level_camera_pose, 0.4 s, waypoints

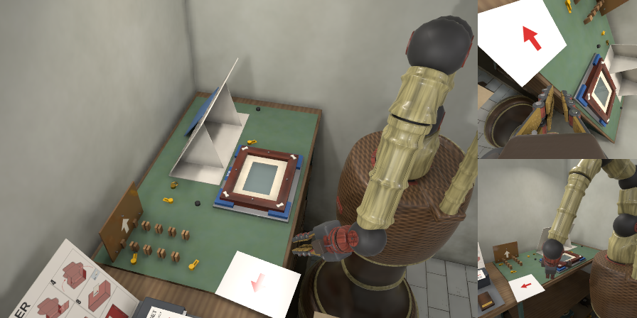R 147 954 641, -42 78 47, -35 -62 71, 17. Base. Camera 1035, -2 69 72, 100 3 0
R537739410458578547465438571017 B500500500

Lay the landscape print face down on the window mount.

R540744389430560539450420533017
